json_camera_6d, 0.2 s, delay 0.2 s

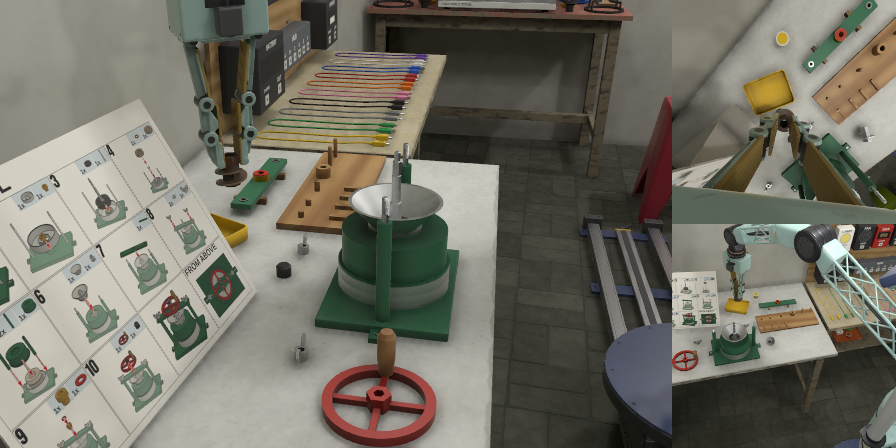R -155 -110 1050, 2 90 43, 91 -20 37, 22. Camera 517, -1 -90 -43
{"arm": {"position": [-0.155, -0.110, 1.050], "rotation": [-0.421, -0.379, 0.824, 0.907, -0.195, 0.374], "gripper": 0.022}}

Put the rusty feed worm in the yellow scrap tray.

{"arm": {"position": [-0.196, -0.088, 1.083], "rotation": [-0.610, -0.334, 0.719, 0.792, -0.264, 0.550], "gripper": 0.000}}
